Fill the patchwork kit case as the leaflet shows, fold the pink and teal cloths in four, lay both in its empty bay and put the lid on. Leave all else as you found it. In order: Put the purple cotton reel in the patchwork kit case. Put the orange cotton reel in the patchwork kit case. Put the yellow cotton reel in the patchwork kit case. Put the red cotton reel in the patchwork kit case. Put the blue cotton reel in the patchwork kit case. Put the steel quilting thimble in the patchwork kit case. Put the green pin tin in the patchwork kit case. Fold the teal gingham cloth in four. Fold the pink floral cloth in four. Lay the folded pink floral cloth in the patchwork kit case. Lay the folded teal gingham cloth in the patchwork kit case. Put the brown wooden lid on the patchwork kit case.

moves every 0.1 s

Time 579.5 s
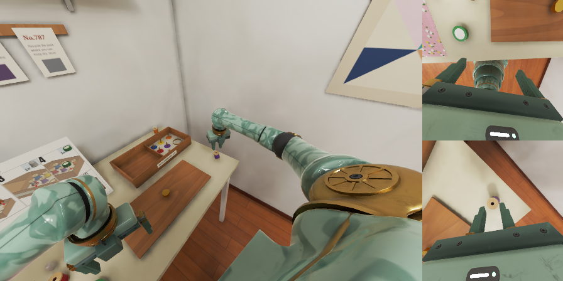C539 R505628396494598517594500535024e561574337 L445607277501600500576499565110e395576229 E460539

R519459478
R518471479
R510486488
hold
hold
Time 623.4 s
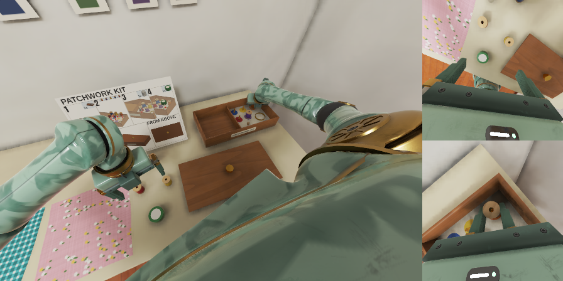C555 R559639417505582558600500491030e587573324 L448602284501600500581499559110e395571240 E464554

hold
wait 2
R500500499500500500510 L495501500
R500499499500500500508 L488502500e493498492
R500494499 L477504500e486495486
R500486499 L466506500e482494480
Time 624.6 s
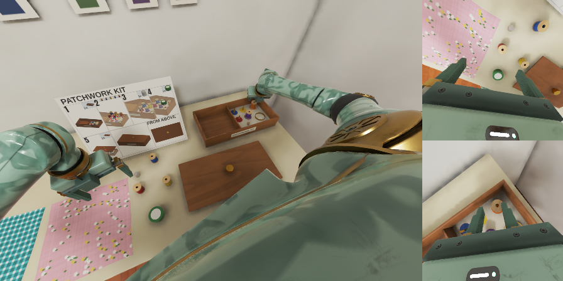C555 R555625413503582557600499497038e594565323 L419608285501600501581499559110e386574222 E464554

R465496465496488498500 L461508501e498506485
R462501460495486497500 L472505500500500501500e499505491
R461501460496486497500 L483503500e500503496
R460501459496486498500 L492501500e500501498
R461500459495486498500 Le501500500
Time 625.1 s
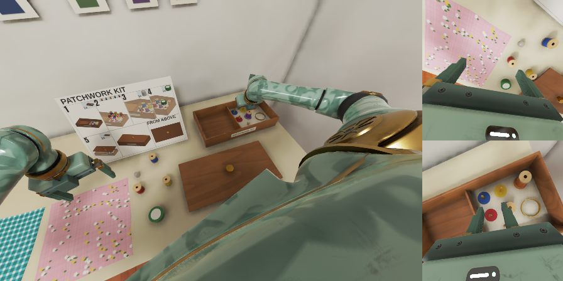C555 R536625393495586551598494520038e596564322 L405610285501600500581499559110e385576218 E464554

R461500459495486498500
R460500460496486498500
R461501460496486497500
R461500460496486497500
R461500460495486498500
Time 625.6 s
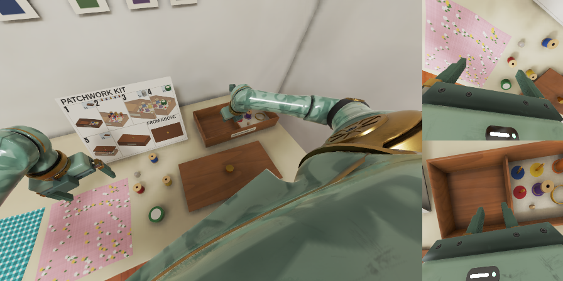C555 R516625372487590542589491545038e590571323 L405611285500600500581500559110e386576218 E464554

R461500459495486498500
R463500460496487497500
R462500460496487497500
R462500460496486498500
R462500459496486498500
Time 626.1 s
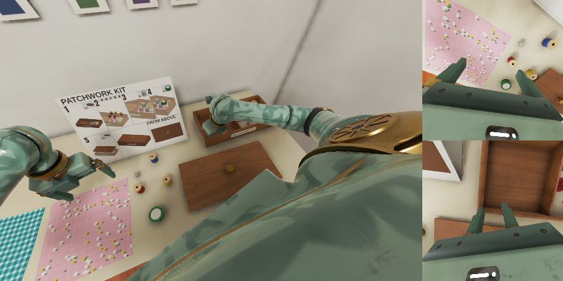C555 R496625351483593531575492566038e577580325 L405611285500600500581500559110e386576218 E464554

R462500459496486497500
R462499459496486497500
R463499460496486498500
R463500459496486498500
R463500459496487497500
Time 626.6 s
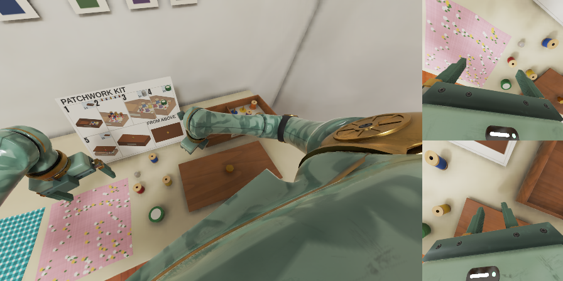C555 R476626329481596520555494583038e557588326 L405611285500600500581500559110e386576218 E464554

R463500459495487497500
R463500459495486498500
R464500460496486498500
R467499464497488498500
R472499468497489498500
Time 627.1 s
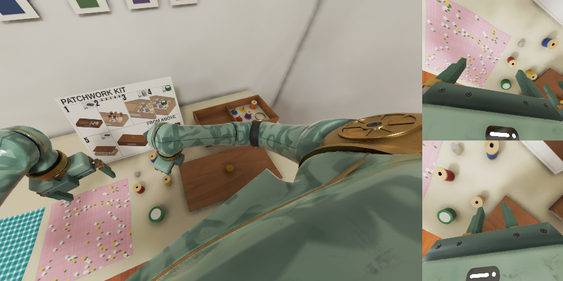C555 R457626308482598509534498594038e534591323 L405611285500600500581500559110e386576218 E464554

R480500477497492499500
R487499485498495499500
R494499493
hold
hold
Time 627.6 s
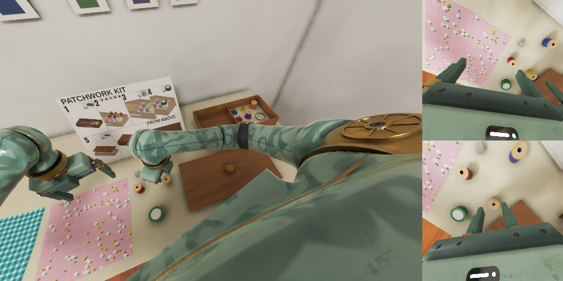C555 R451626301484599504526500597038e526591320 L405611285500600500581500559110e386576218 E464554

hold
hold
R501504500500500500518
R501510499
R502518499e507512490
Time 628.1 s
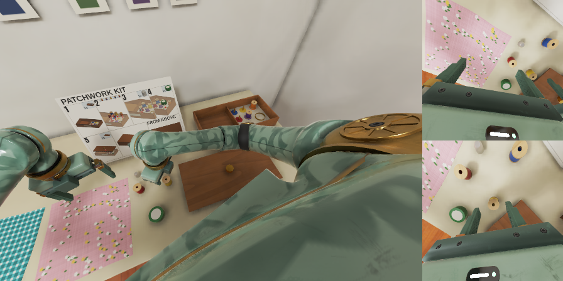C555 R451628301484599504526500597056e527592320 L405611285500600500581500559110e386576218 E464554

R502523500
R502525500
R501524500
R501518499
R501512499500500501500
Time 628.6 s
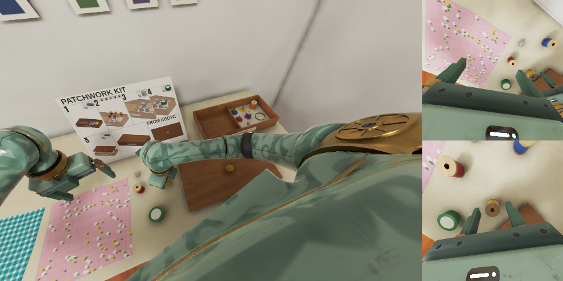C555 R452640301484599504526500597056e530597315 L405611285500600500581500559110e386576218 E464554

R500506500
hold
hold
hold
R500499499500500500469
hold
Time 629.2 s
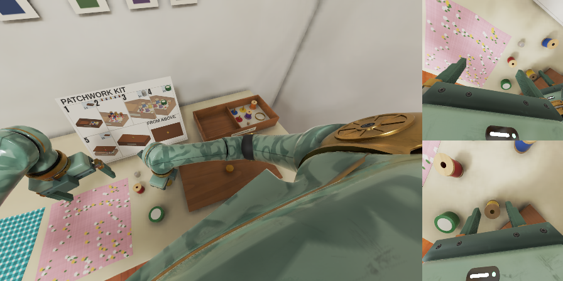C555 R452641301483598504526500597047e531597314 L405611285500600500581500559110e386576218 E464554

hold
hold
hold
R501500500500500500493
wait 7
R500495500
R500487500
R500474500
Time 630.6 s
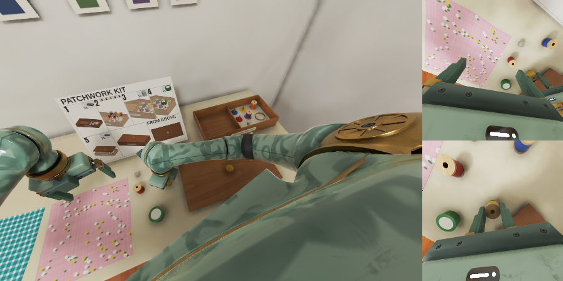C555 R452639301483598504526500597031e531597315 L405611285500600500581500559110e386576218 E464554

R501464501
R507460507500502500500
R514463516500504499500
R523475527500508499500
R529487535500512499500e530490516
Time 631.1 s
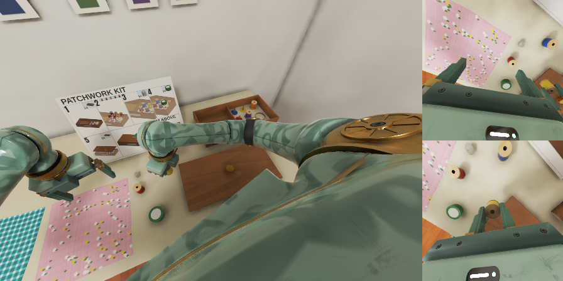C555 R457622308483598506531500595031e533589325 L405611285500600500581499559110e386576218 E464554

R534496540500514500500
R535499541500514500500
R536500542500514500500
R536500542500513499500e539492505
R536500542500513499500e537492502
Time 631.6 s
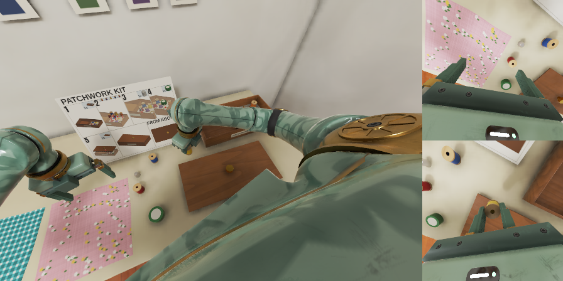C555 R475620329485598509554500584031e553585329 L405611285500600500581499559110e386576218 E464554

R536500541500514500500e535490501
R536500542501514500500e533489501
R536500542501513500500e530488500
R536500542500513499500e527488499
R536500542500513499500
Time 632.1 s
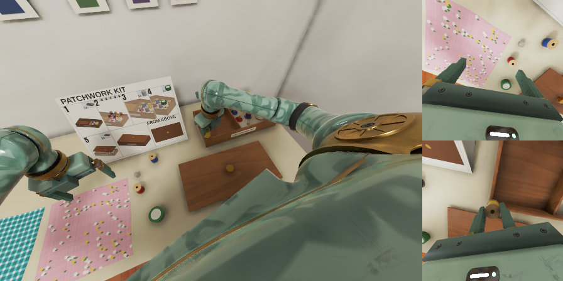C555 R494620352488598512573500569031e570579330 L405610285500600500581500559110e386576218 E464554

R536501540500513500500
R536500541501514500500
R536500542501514500500
R536500542500514500500
R536499541500513500500
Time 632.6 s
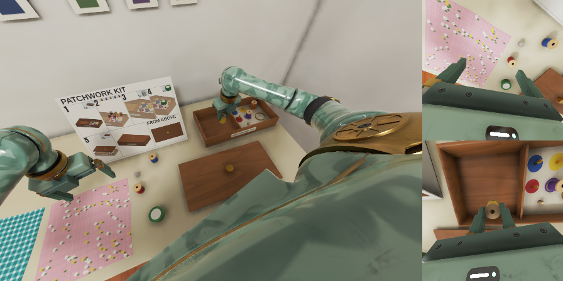C555 R514621376491599515589501546031e580571329 L405610285500600500581500559110e386576218 E464554

R536499541501513499500
R535499541501513499500e500497502
R536499542501514500500
R535500541500514500500
R535499541501513499500
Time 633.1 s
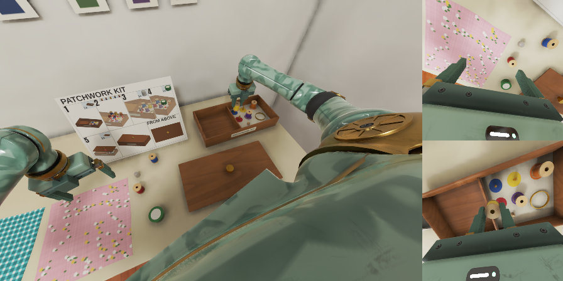C555 R531620396495599516597501526031e579570331 L405610285500600500581500559110e385576218 E464554

R532499537501512499500
R528499532501511499500
R520499524501508499500
R512499514501504499500
R505499506501502500500
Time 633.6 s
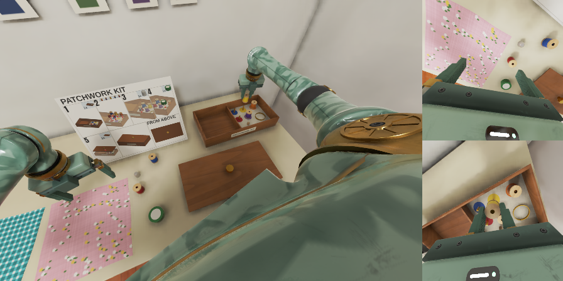C555 R544620410498599517600500510031e573568334 L405610285500600500581500559110e386576217 E464554

R501500502
hold
hold
hold
R500499499
R500500499
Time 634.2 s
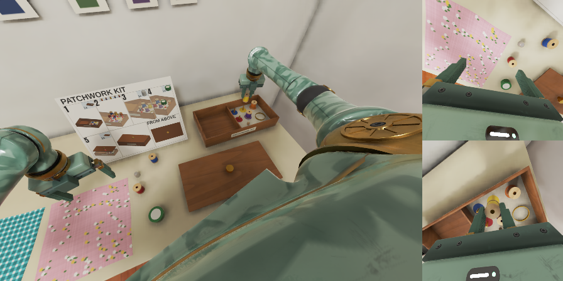C555 R544621411498598517600500509031e573568335 L405610285500600500581500559110e385576218 E464554

R500504499
R499509498
R498515497
R498518497
R499519497
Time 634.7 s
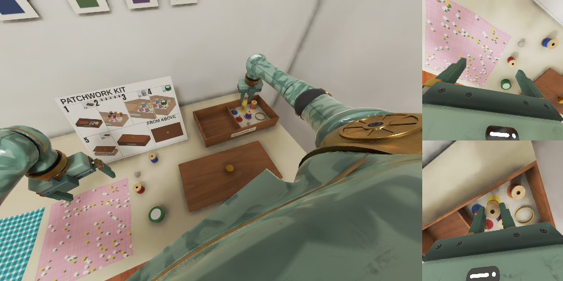C555 R543627410498598517600500509031e572570334 L405610285500600500581500559110e385576218 E464554

R499517499
R499517499
R500516499
R500514499
R500511500
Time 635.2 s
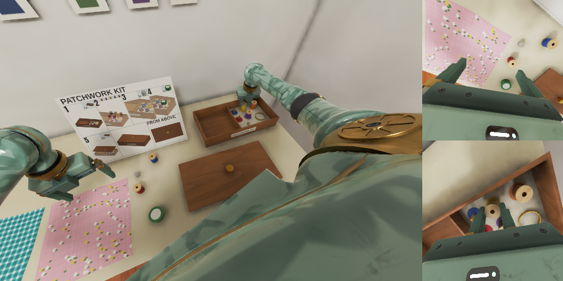C555 R543636410498598517600500509031e570573333 L405610285500600500581500559110e385576218 E464554

R500506500
hold
hold
R500499499500500500510 L498500496
R500498499500500500507 L496500490
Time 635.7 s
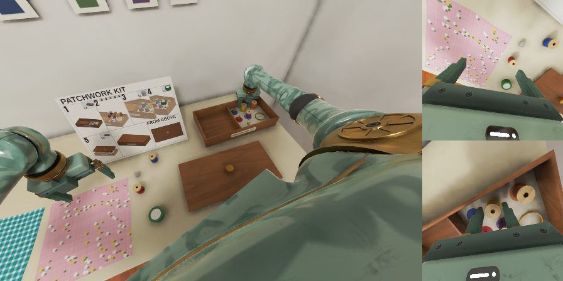C555 R543637410498598517600500509039e569573333 L405610284500600500581500559110e385576217 E464554

R500493500 L493499481
R500486500 L489499473
R498473498 L485499464e492498463
R495465494 L484500458e493497457
R487470486499497499500 L483500456e494495454
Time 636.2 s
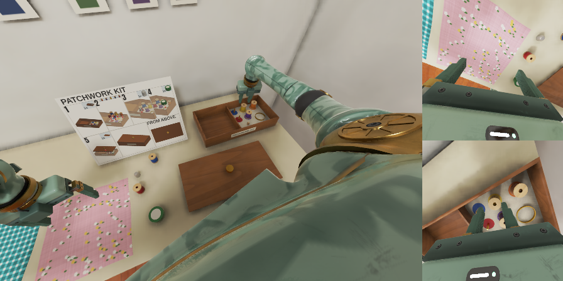C555 R542626408498598518600500509038e573571333 L398611267500600501581499559110e382575201 E464554

R478482477498495499500 L483500457e496492454
R468492468498493499500 L484500461e498491458
R462498462498492500500 L487499467e500490466
R459502459498491500500 L491500477
R459502459498491500500 L494500486
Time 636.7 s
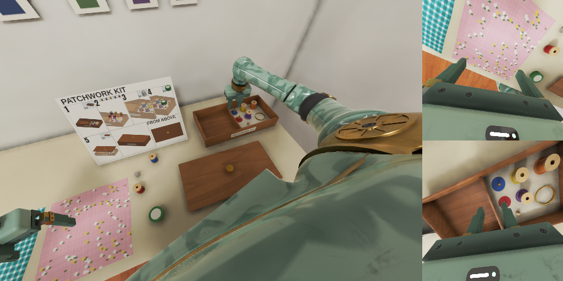C555 R524623391498599515597499523038e576572331 L392611251500600501581499559110e381571181 E464554

R459502460498491499500 L497500494
R458502459498491499500
R458501459498491500500
R459501459498491500500
R459501459497492500500
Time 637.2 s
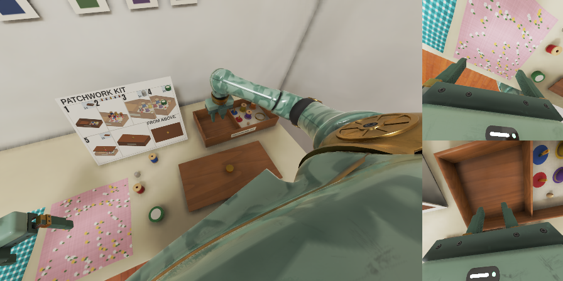C555 R502624369497599512592498538038e570576331 L391611250500600501581500559110e381570179 E464554

R459501460497492499500
R459501460498491499500e471512500
R459501460498491500500e469512499
R459501459498492500500e467510499
R459500459499491499500e465508499
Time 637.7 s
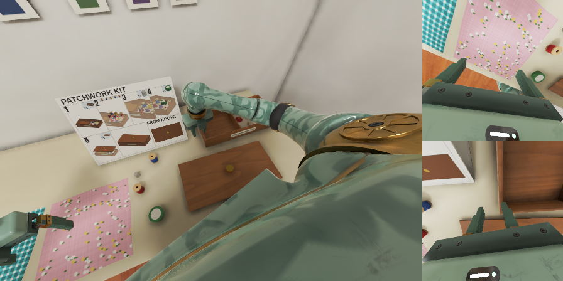C555 R481624348497600508585498552038e555581332 L391611250500600500581500559110e381570179 E464554

R459500459499491499500e462507497
R460501460498492499500e462506495
R460501460498492500500e460505493
R460501460498491500500e459505491
R460501460498491500500e458504489
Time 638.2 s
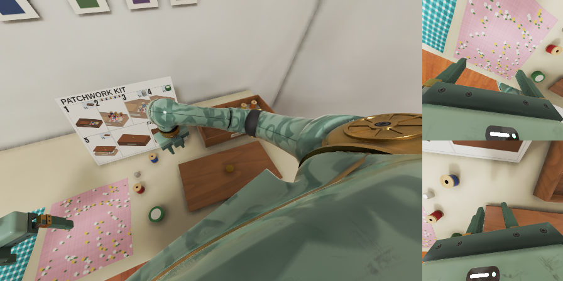C555 R458625325498600504575498566038e529585327 L391610250500600500581500559110e381570179 E464554

R460500460498491499500e457502486
R460500459498491499500e457501482
R460500460499492500500e458500479
R460500460499492500500e458499476
R461500461499491500500
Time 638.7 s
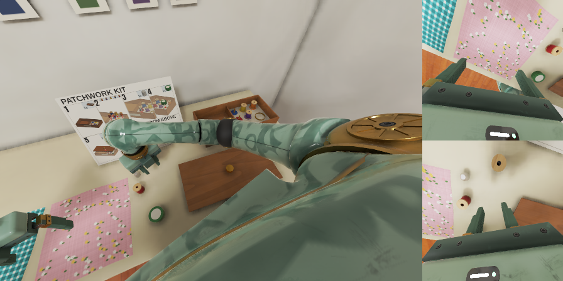C555 R439626305500600502565499576038e511584318 L391610250500600500581500559110e381570179 E464554

R463501462498492500500
R468500468499493500500
R476500476499495500500
R485500485499497501500
R493500493
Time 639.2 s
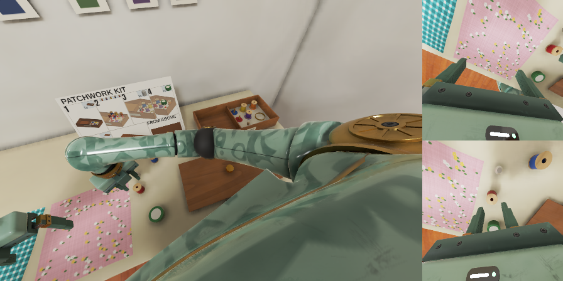C555 R426626292500600500557500582038e496581307 L391610250500600501581500559110e381570179 E464554

hold
R501500501500500500500
hold
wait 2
R500504500500500500518
R500509500
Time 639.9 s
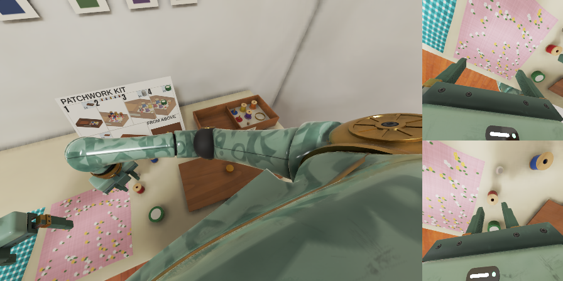C555 R426627292500600500557500582052e496582307 L391610250500600501581500559110e381570179 E464554

R500517500
R501523501
R501526501
R500524500
R500518499
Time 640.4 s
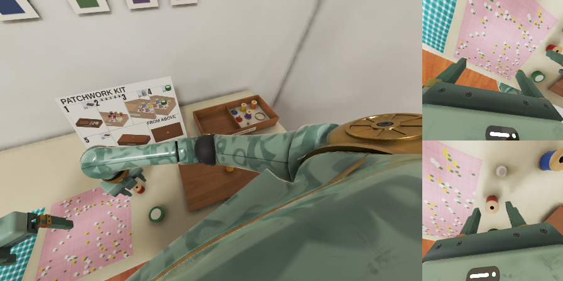C555 R426638293501600500557500582056e497585303 L391610250500600500581500559110e381570179 E464554

R500512499
R500506500
hold
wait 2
R501500500
R501500500500500500469
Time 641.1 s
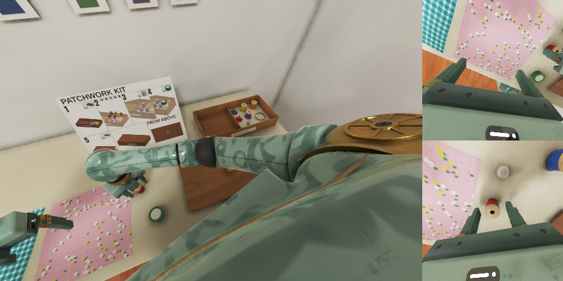C555 R426642293500600500557500582056e497586303 L391610250500600501581500559110e381570179 E464554

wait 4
R500499500500500500493
hold
hold
hold
R500494499
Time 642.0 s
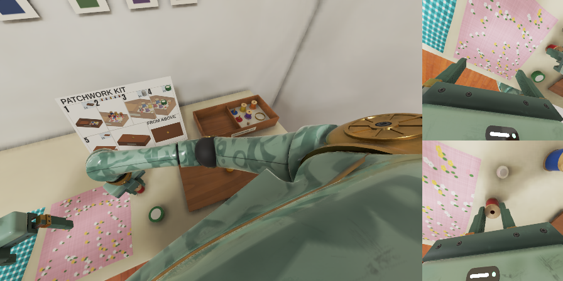C555 R426642293500600500557500582031e497586303 L391610250500600501581500559110e381570179 E464554

R500487499
R501475500
R502465501
R506462505
R511466509500502500500
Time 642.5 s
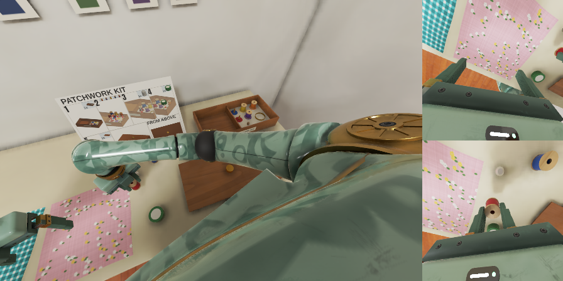C555 R427628293500600500557500582031e497583307 L391610250500600501581500559110e381570179 E464554

R518475515500508500500
R524485521500513499500e520498522
R532493528500516499500e529501525
R538498533499518499500e537502527
R541500536499519500500e541501527
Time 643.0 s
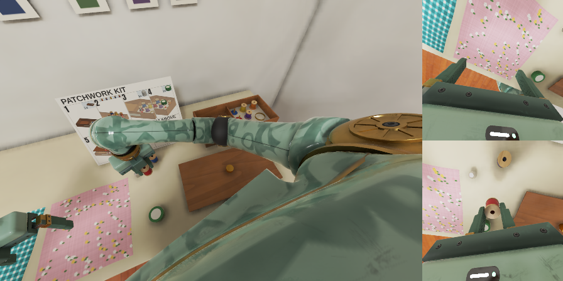C555 R442621307500600500576500565031e514582322 L391611250500600501581500559110e381570179 E464554

R542501537500519500500e543500525
R542501536500519499500e543498522
R542501536500519499500e543497519
R541501535500519499500e543496516
R541500535500519499500e542496512
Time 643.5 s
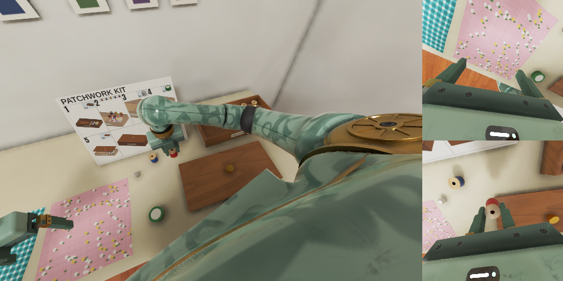C555 R461621324500600500592500539031e532581330 L391611250500600501581500559110e381570179 E464554

R541500536499518500500
R541500536500518500500
R541500536500518499500
R541500535500518499500e537493503
R541500535500518500500e536494500
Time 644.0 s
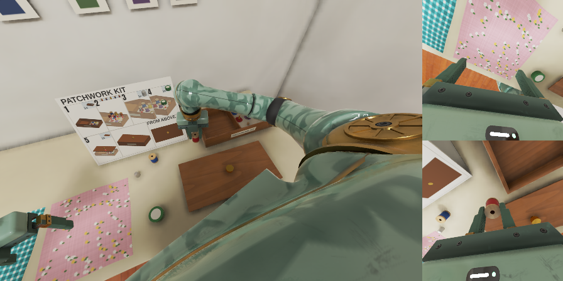C555 R485621345500600500600500503031e557577334 L391611250500600501581500559110e381570179 E464554

R541500536500519500500e534493499
R540500535500519500500
R540500535500518499500
R541500536501518499500
R541500536501518500500
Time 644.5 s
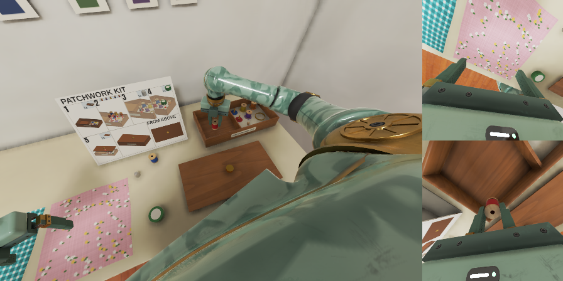C555 R503621362500600500596500473031e569572334 L391610250500600501581500559110e381570179 E464554

R541500535500519500500
R541500535500518500500e516493496
R540500535500518500500
R539500534501518499500
R536499532501516499500
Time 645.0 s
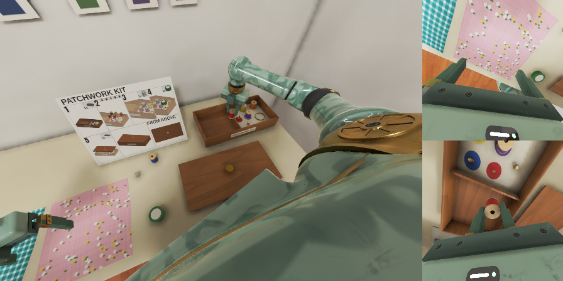C555 R524621381500600499582500442031e577568333 L391611250500600501581500559110e381570179 E464554

R532499528501514500500
R523500519501511500500
R514500511500507500500
R507499505
R502499502
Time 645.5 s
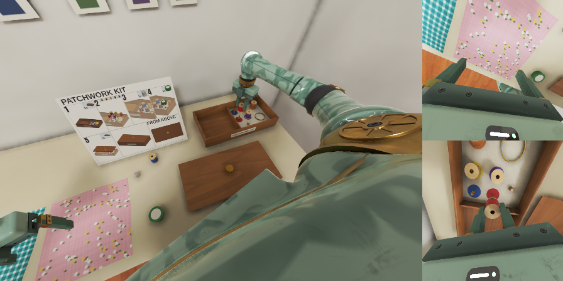C555 R535621391499600499571500429031e578566333 L391611250500600501581500559110e381570179 E464554

R500499500501500499500
hold
hold
hold
R501505499
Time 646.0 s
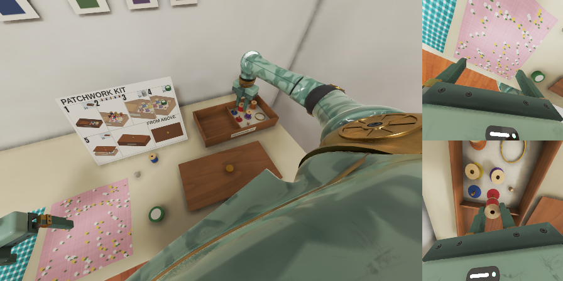C555 R535621391500600500571500429031e578566333 L391611250500600501581500559110e381570179 E464554

R501510499
R500516499
R500520499
R500520498
R500518499
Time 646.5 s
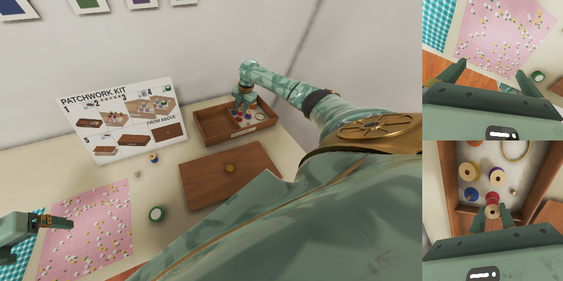C555 R535630390500600500571500429031e577570332 L391611250500600501581500559110e381570179 E464554

R500517499
R500516500
R500514499
R500511499
R500506500
